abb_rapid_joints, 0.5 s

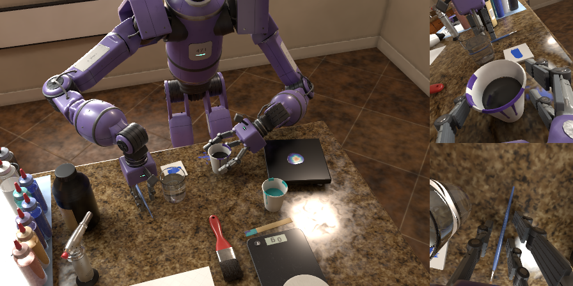R joints 61 70 -40 101 -103 91 27, 549 -295 21, 0 0 -100, 23 -97 0, 32. L joints 33 34 -18 118 -104 63 -46, 476 -39 46, 16 -87 -47, -99 -13 -11, 92. Torso joints 481. Camera 1457 -260 1042, -72 16 -67, 24 97 -3
T_ROB_R: MoveAbsJ [60.7,70.1,-39.6,101.1,-103.4,91.2,26.8], vmax, fine, tool0;
T_ROB_R: g_MoveTo 31.7;
T_ROB_L: MoveAbsJ [33.5,33.8,-17.9,117.6,-104.0,63.1,-46.4], vmax, fine, tool0;
T_ROB_L: g_MoveTo 91.6;
Set_torso [480.8];

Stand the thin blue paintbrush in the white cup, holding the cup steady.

T_ROB_R: MoveAbsJ [60.6,70.0,-39.7,101.0,-103.5,91.1,26.8], vmax, fine, tool0;
T_ROB_R: g_MoveTo 0.0;
T_ROB_L: MoveAbsJ [33.6,33.8,-17.8,117.6,-104.0,63.2,-46.3], vmax, fine, tool0;
